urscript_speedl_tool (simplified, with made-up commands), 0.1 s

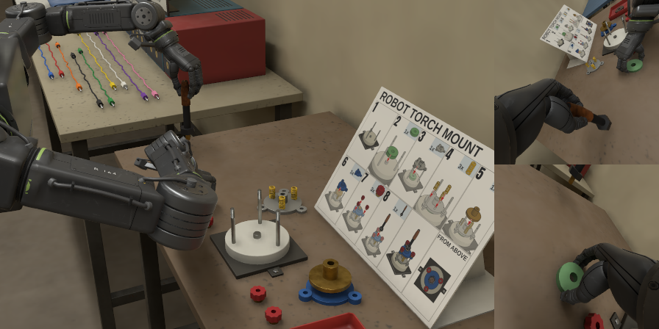R -130 703 1170, 0 100 0, 50 0 87, 49, tips 13 7 105, 20 69 105, 5 69 105, -9 34 53, -17 33 48. L -160 525 1407, 0 100 0, -90 0 43, 15, tips 12 -24 105, 18 -52 106, 3 -50 106, -10 -45 102, -23 -46 92. Base. Camera 715, -1 46 89, 100 2 0

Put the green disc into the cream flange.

right: speedl(in_tool([0.000, 0.000, 0.000, 0.00, 0.00, 0.00]), a=5)
right: rq_move(148)
right: set_thumb([0.000, 0.000, 0.000])
right: set_index([0.000, 0.000, 0.000])
right: set_middle([0.000, 0.000, 0.000])
right: set_ring([0.001, -0.001, -0.013])
right: set_little([-0.007, 0.000, -0.016])
left: speedl(in_tool([0.000, 0.000, 0.000, 0.00, 0.00, 0.00]), a=5)
left: rq_move(255)
left: set_thumb([0.000, 0.000, 0.000])
left: set_index([0.000, 0.000, 0.000])
left: set_middle([0.000, 0.000, 0.000])
left: set_ring([0.000, 0.000, 0.000])
left: set_little([0.000, 0.000, 0.000])
set_base([0.000, 0.000, 0.00])
